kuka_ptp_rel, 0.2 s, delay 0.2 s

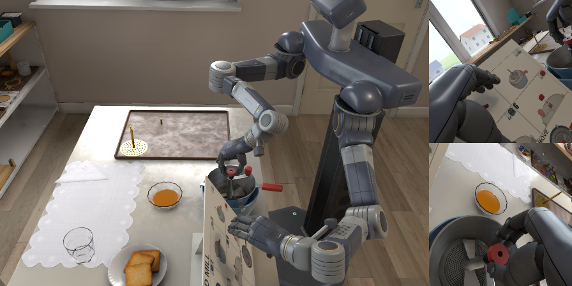R joints -16 92 -93 82 62 -110 123, 422 103 176, 0 0 -100, 86 -51 1, 22, tips 15 29 124, 24 65 125, 4 66 124, -10 43 56, -22 42 50. L joints 69 61 -38 60 105 -103 -64, 473 408 221, 15 -48 -87, -51 72 -48, 96, tips 15 12 123, 21 -106 124, 4 -106 125, -13 -107 122, -28 -104 102. Torso joints 513. Base. Camera 771 953 992, -25 -75 -61, -95 31 2

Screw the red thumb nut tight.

R: PTP_REL {A1 0.18, A2 0.65, A3 -0.92, A4 0.27, A5 0.85, A6 1.20, A7 0.31}
R: GRIP(26.5)
R: SET_thumb({thumb_x -0.1, thumb_y -8.4, thumb_z 1.7})
R: SET_index({index_x 0.9, index_y 5.2, index_z 0.7})
R: SET_middle({middle_x -0.3, middle_y 5.0, middle_z 1.1})
L: PTP_REL {A1 -0.01, A2 -0.06, A3 -0.03, A4 -0.05, A5 -0.05, A6 0.03, A7 -0.10}
